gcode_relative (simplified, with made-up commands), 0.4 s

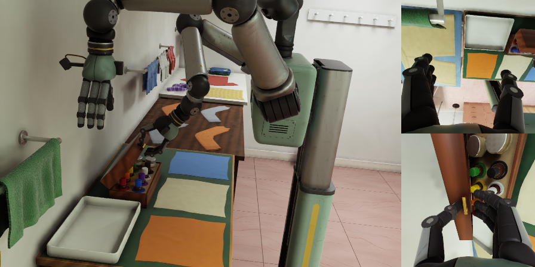R 496 -7 174, 67 1 -75, -75 1 -67, 22, tips 0 -20 144, 23 19 146, 0 19 146, -23 19 146. L 522 425 423, 0 0 -100, 0 -100 0, 126, tips 0 76 145, 23 -74 147, 0 -74 147, -23 -74 147. Base. Camera 208 1389 733, 6 -94 -33, -99 -9 8

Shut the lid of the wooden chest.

T1 G91 G1 X-17.8 Y0.0 Z-14.1 A0.1 B-3.8 C0.1 S22.0
